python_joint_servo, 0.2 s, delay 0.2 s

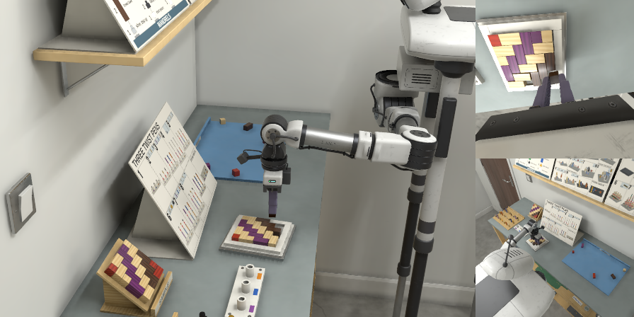R joints -101 94 83 100 85 97 -2, 557 400 934, -1 -1 -100, 6 -100 1, 18. Torso joints 605. Base. Camera 394 1886 1780, 16 -89 -43, -98 -18 1
arm.servo_j([-1.770, 1.636, 1.444, 1.738, 1.477, 1.697, -0.042])
arm.gripper.move(0.018)
torso.move(0.605)
base.move(0.000, 0.000, 0.000)

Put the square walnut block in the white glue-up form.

arm.servo_j([-1.791, 1.628, 1.459, 1.579, 1.509, 1.693, 0.300])
arm.gripper.move(0.000)
